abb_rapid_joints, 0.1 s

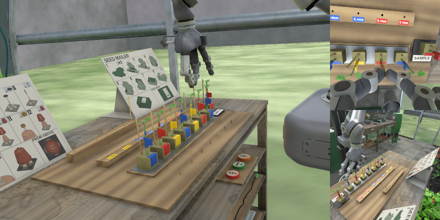R joints -14 38 -48 93 7 68 21, 604 -229 183, 1 -11 -99, 18 -98 11, 0, tips 0 -13 176, 30 106 171, 0 10 178, -30 105 171. Torso joints 813. Camera -17 679 381, 62 -74 -26, -78 -62 -8
MoveAbsJ [-14.2,38.2,-48.3,93.2,7.3,68.5,20.8], vmax, fine, tool0;
g_MoveTo 0.0;
Set_thumb [0.0,-12.8,175.7];
Set_index [30.3,105.6,170.8];
Set_middle [0.0,10.4,178.0];
Set_ring [-30.3,104.8,171.3];
Set_torso [813.4];

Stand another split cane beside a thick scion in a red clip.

MoveAbsJ [-14.1,38.4,-48.2,93.4,7.6,68.1,20.9], vmax, fine, tool0;
Set_thumb [0.0,-9.1,174.9];
Set_index [30.3,106.5,170.5];
Set_middle [0.0,4.0,176.0];
Set_ring [-30.3,104.9,171.3];
